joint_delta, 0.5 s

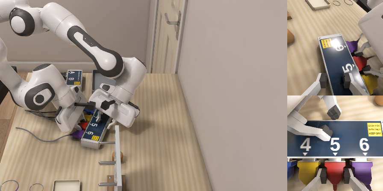R joints 70 41 -37 119 -2 7 -125, 614 -18 29, 50 -8 -86, -14 -99 0, 30. L joints 12 67 16 51 29 80 78, 707 -21 50, -44 -56 -70, -87 45 19, 31. Camera 865 -1100 992, -1 81 -59, 100 6 7

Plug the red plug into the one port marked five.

R512498492511498490509470 L506522500467495518506499
